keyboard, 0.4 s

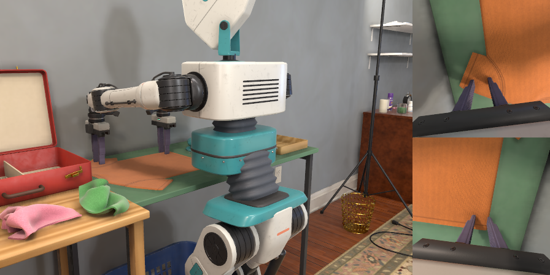R -198 406 1649, 0 100 0, -68 0 73, 34. L -454 406 1479, -1 100 0, 68 1 -74, 39. Base. Camera 421, 0 20 98, 100 0 0

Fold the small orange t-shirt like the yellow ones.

R> d2 s3 x16 L> d3 r1 s4 x18
